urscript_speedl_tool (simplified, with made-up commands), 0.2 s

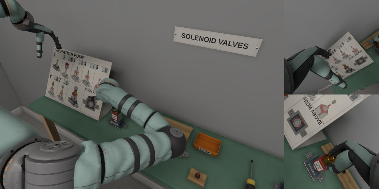R -115 527 617, -1 100 1, 21 -1 98, 18, tips 7 24 103, 20 55 105, 5 54 104. L -353 248 633, 0 100 0, -34 0 -94, 81, tips 13 10 103, 18 -89 104, 3 -90 105. Base. Camera 617, 1 58 81, 100 -1 0

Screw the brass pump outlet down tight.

right: speedl(in_tool([0.000, 0.000, 0.000, 0.05, -0.03, 0.01]), a=5)
right: rq_move(242)
right: set_thumb([-0.061, -0.108, 0.048])
right: set_index([0.011, 0.063, 0.023])
right: set_middle([0.003, 0.046, 0.022])
left: speedl(in_tool([0.000, 0.000, 0.000, 0.00, 0.00, 0.00]), a=5)
left: rq_move(0)
left: set_thumb([0.000, 0.000, 0.000])
left: set_index([0.000, 0.000, 0.000])
left: set_middle([0.000, 0.000, 0.000])
set_base([0.000, 0.000, 0.00])
